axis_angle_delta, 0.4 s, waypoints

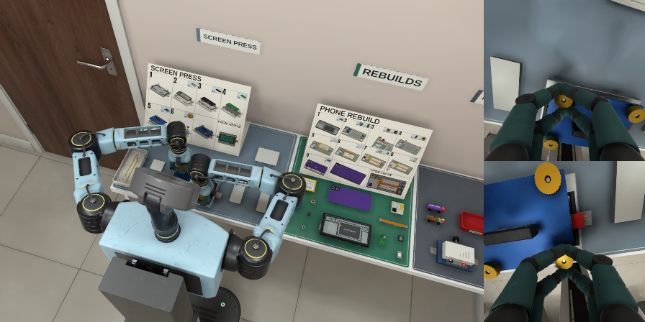R 338 17 50, 0 0 -100, -15 -99 0, 0, tips 20 -2 129, 19 5 130, -19 7 131, -19 0 129. L 441 136 50, -1 1 -100, 23 -97 -1, 0, tips 20 0 127, 19 -7 131, -19 0 128, -19 7 131. Base. Camera -315 -275 1399, 53 12 -84, 27 -96 3

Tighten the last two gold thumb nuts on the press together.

right position: 0.0 0.0 0.0; rotation: 0.00 0.00 -1.00 59.7; thumb: -0.1 1.7 -1.1; index: 0.0 -2.7 -1.9; middle: 0.0 -3.1 -2.2; ring: 0.0 2.4 -1.8
left position: 0.0 0.1 0.1; rotation: 0.00 0.00 -1.00 59.6; thumb: -0.1 -1.6 -0.9; index: 0.0 3.4 -2.5; middle: 0.0 2.7 -2.0; ring: 0.0 -3.4 -2.5
